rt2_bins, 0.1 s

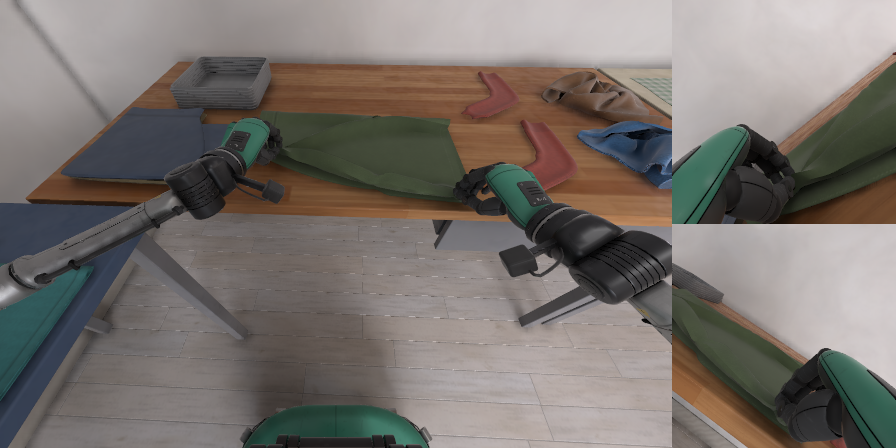R 520 -227 829, 57 22 -80, 79 12 60, 0, tips 16 53 119, 17 58 126, 4 50 123, -12 50 122, -28 52 109. L 656 131 831, 65 -15 -74, -72 19 -67, 0, tips 18 -48 120, 21 -60 125, 4 -57 125, -12 -53 122, -28 -54 109. Base. Head 0 35. Camera 210 0 1149, 61 0 -79, 0 -100 0

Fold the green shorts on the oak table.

0 128 128 128 128 128 128 255 126 116 134 128 134 131 128 132 130 128 131 128 128 131 128 127 128 129 128 128 128 255 128 130 129 128 127 128 128 128 128 128 128 128 128 128 128 128 128 128 128 128
